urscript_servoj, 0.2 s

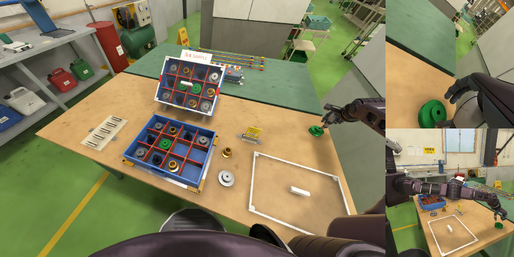R joints 92 68 -117 49 89 -38 30, 512 -617 67, 0 0 -100, 75 -66 0, 36, tips 12 15 105, 20 64 105, 5 64 105, -9 34 56, -18 33 50. Torso joints 634. Base. Head 0 52. Camera 126 -4 528, 62 0 -79, 0 -100 0
servoj([1.6112, 1.1920, -2.0377, 0.8535, 1.5537, -0.6710, 0.5216])
rq_move(141)
set_thumb([0.012, 0.015, 0.105])
set_index([0.020, 0.064, 0.105])
set_middle([0.005, 0.064, 0.105])
set_ring([-0.009, 0.034, 0.056])
set_little([-0.018, 0.033, 0.050])
set_torso([0.634])
set_base([0.000, 0.000, 0.0000])
set_head([0.0000, 0.9069])

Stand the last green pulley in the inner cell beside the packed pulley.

servoj([1.5929, 1.1834, -2.0329, 0.8267, 1.5647, -0.6582, 0.5166])
set_ring([-0.009, 0.034, 0.055])
set_little([-0.018, 0.033, 0.049])
set_head([0.0000, 0.9049])
